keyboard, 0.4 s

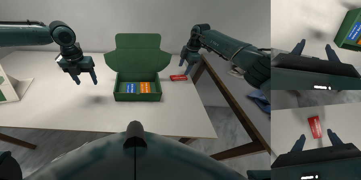R 295 385 512, 0 100 1, 10 1 -100, 75. L -227 333 344, 0 100 1, 100 0 1, 70. Base. Head 0 49. Camera 469, 0 75 66, 100 0 0

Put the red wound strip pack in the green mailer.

R> a3 f15 w1 x3
